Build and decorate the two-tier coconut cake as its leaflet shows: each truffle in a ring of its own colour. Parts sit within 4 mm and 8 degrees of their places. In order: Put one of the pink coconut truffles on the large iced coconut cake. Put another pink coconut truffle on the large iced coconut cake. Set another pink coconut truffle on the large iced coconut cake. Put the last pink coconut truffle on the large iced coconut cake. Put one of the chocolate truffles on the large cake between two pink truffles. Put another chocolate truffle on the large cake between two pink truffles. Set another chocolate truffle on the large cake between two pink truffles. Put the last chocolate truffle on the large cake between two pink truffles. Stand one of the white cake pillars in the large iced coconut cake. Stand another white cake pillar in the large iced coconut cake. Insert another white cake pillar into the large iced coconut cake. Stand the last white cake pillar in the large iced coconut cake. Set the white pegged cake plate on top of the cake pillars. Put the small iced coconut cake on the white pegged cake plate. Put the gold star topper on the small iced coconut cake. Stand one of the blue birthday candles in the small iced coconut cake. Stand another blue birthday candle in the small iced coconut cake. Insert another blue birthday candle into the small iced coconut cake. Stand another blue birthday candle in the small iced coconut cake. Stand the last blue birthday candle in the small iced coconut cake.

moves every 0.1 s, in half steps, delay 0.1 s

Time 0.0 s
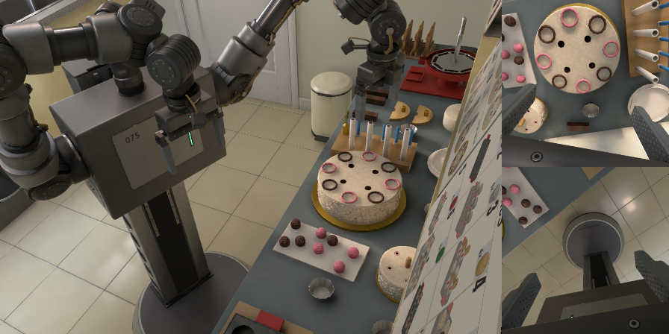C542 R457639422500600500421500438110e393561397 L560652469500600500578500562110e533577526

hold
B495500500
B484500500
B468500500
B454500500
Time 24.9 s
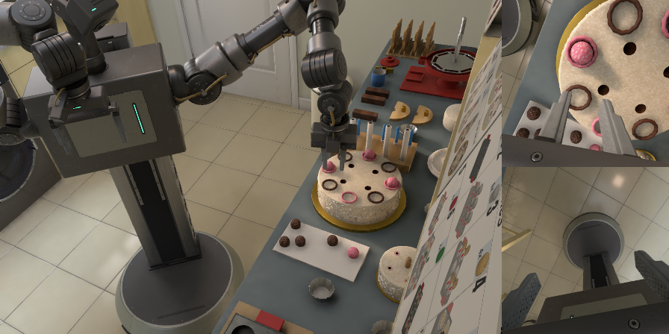C542 R400638439500600500402500479110e332561444 L535694463500600500597500477033e533602520

L512522378
L512522378
L514526381
L514536385
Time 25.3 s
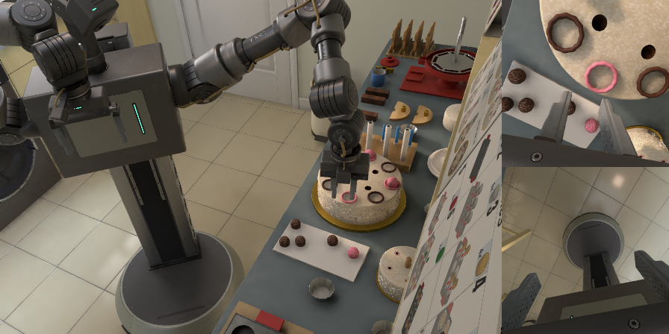C542 R400638439500600500402500479110e332561444 L537699440500600501597500477033e531600495

L512546395
L510556419
L508558447
L506550475
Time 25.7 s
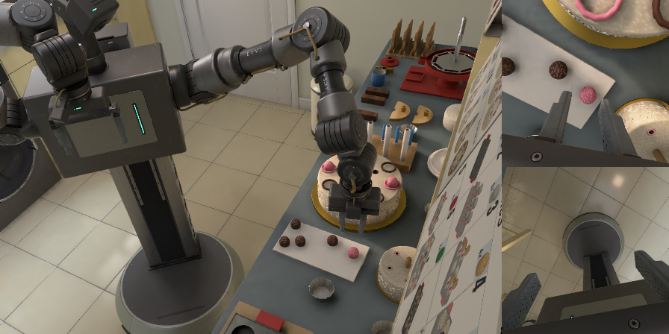C542 R400639438500600500402500479110e332561444 L539707420499600501597501477033e527606474

L503534490
L502516498
L502506500
hold
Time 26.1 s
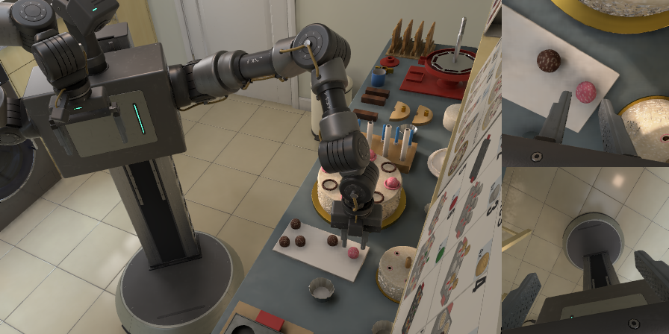C542 R400639438500600500402500479110e332561444 L540715417500600500597500477033e527611469

hold
hold
L500506500
L500516500
L500530500
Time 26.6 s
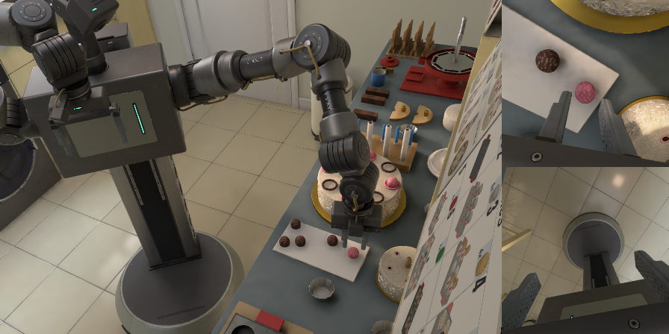C542 R400639438500600500402500479110e332561444 L540715417500600500597500477033e527611469

L500536500
L500532500
L500522500
hold
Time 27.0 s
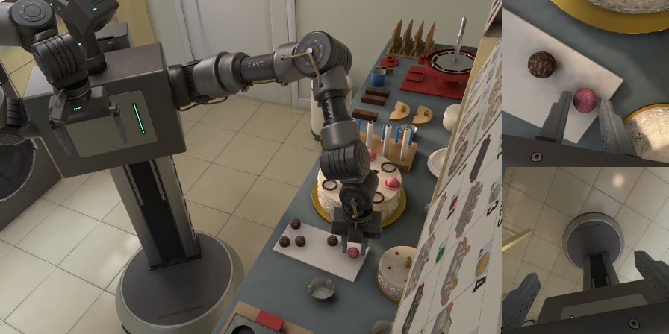C542 R400639438500600500402500479110e332561444 L540721417500600500597500477033e527615468

hold
hold
L498500500500500500497
hold
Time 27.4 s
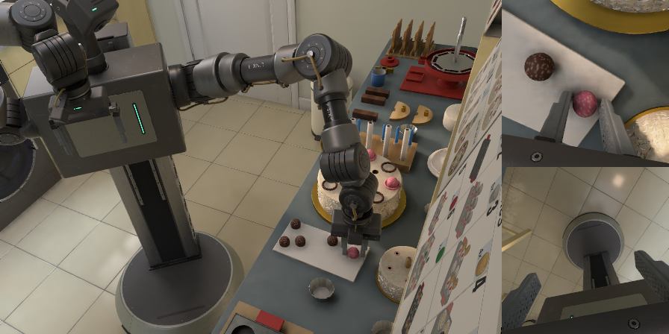C542 R400639438500600500402500479110e332561444 L540722417500600500597500477033e527615467

hold
L500498502500500500497
hold
L500500500500500500497
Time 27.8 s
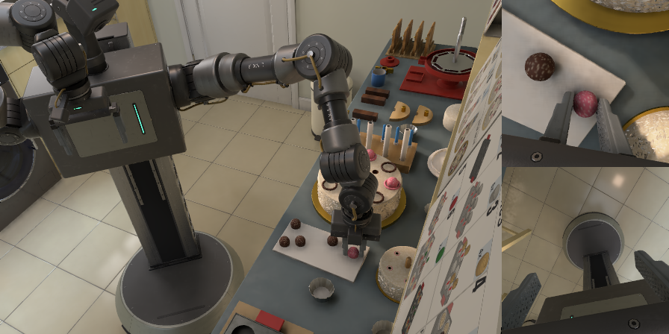C542 R400639438500600500402500479110e332561444 L540722417500600500597500477027e527615467

hold
hold
L500492500
L500480500
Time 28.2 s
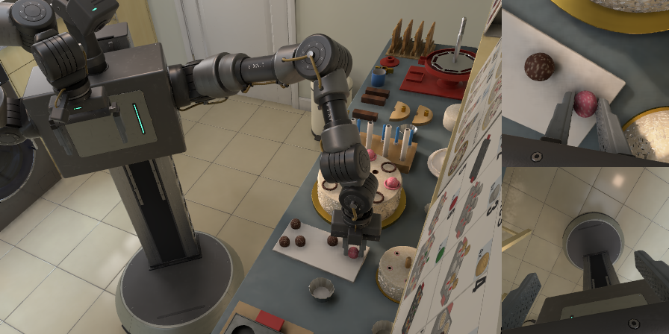C542 R400639438500600500402500479110e332561444 L540722417500600500597500477026e527616467

L499460508
L499438518
L502424541
L504422565
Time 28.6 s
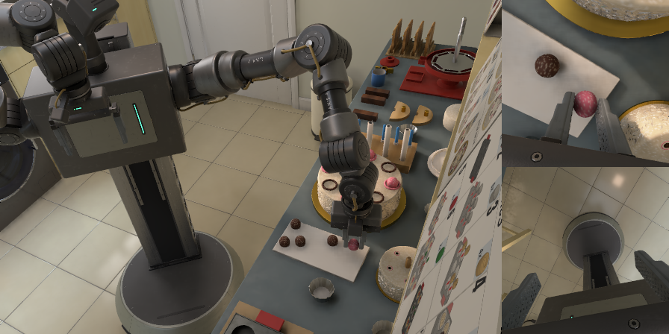C542 R400639438500600500402500479110e332561444 L540714419500600500597500477026e527611470

L505428586
L506432594
L507440598
L505454600
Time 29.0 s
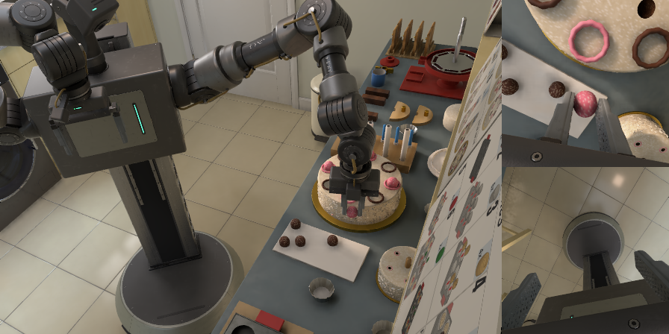C542 R400639438500600500402500479110e332561444 L541700434500600499597500477026e530602487

L503484583
L502522553
L503544523
L501544506
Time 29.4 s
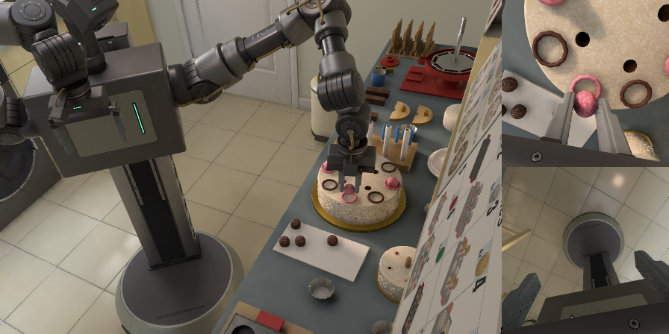C542 R400638439500600500402500479110e332561444 L542699448500600499597500477026e533602504

L500526500
hold
hold
hold
